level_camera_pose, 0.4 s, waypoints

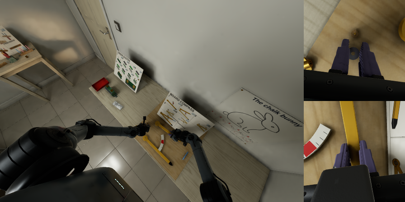R 174 963 151, -32 91 26, 63 0 78, 21. L -52 975 228, 14 91 40, 94 0 -33, 21. Base. Camera 1010, 0 89 45, 100 0 0
R543741288468591526563500578021 L487744307514591540594500467021 B500500500

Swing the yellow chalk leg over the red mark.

R532734279463591518543500590001 L480735300519591537589500455017
